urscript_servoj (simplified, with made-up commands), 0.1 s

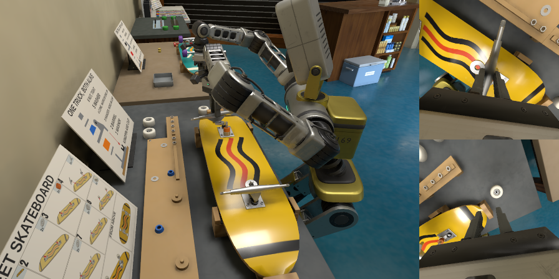R joints 127 46 -107 81 114 -104 35, 470 -280 202, 0 0 -100, -1 -100 0, 31. L joints 125 8 -98 86 -54 103 -68, 368 14 183, -7 20 -98, 58 -79 -20, 20. Torso joints 271. Base. Camera 255 874 645, 13 -82 -56, -99 -15 -1
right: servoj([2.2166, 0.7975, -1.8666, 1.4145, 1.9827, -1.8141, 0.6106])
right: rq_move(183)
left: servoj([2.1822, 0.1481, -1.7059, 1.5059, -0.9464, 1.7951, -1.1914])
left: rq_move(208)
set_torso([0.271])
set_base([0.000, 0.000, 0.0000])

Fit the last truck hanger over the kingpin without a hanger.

right: servoj([2.2173, 0.7965, -1.8660, 1.4133, 1.9837, -1.8153, 0.6109])
left: servoj([2.2042, -0.0240, -1.6916, 1.3729, -0.8969, 1.8201, -1.3549])
left: rq_move(255)
set_base([0.000, 0.000, 0.0003])
